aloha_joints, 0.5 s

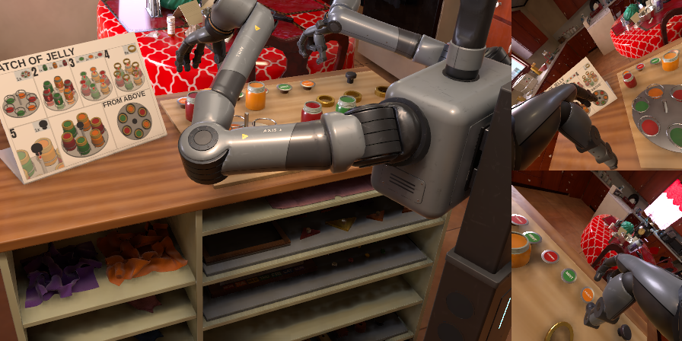R joints 47 56 -33 84 48 -72 37, 711 -358 141, -1 -1 -100, 99 -16 -1, 26, tips 18 17 117, 26 75 115, 6 44 73, -13 40 65. L joints 55 62 -30 121 59 -97 56, 578 184 287, 0 0 -100, -100 0 0, 96, tips 17 13 122, 29 -106 123, 6 -107 125, -18 -107 121. Torso joints 655. Base. Camera -437 1033 870, 59 -60 -54, -69 -72 4
[0.956, 1.080, -0.516, 2.113, 1.031, -1.685, 0.980, 1.00, 0.017, 0.013, 0.122, 0.029, -0.106, 0.123, 0.006, -0.107, 0.125, -0.018, -0.107, 0.121, 0.813, 0.986, -0.579, 1.470, 0.833, -1.254, 0.645, 0.27, 0.018, 0.017, 0.117, 0.026, 0.075, 0.115, 0.006, 0.044, 0.073, -0.013, 0.040, 0.065, 0.655, 0.000, 0.000, 0.000]

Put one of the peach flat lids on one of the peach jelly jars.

[0.955, 1.082, -0.514, 2.114, 1.032, -1.685, 0.981, 1.00, 0.017, 0.013, 0.122, 0.029, -0.106, 0.123, 0.006, -0.107, 0.125, -0.018, -0.107, 0.121, 0.826, 0.855, -0.651, 1.160, 0.752, -1.046, 0.602, 0.38, 0.017, 0.010, 0.114, 0.027, 0.083, 0.115, 0.006, 0.044, 0.075, -0.013, 0.040, 0.067, 0.655, 0.000, 0.000, 0.000]
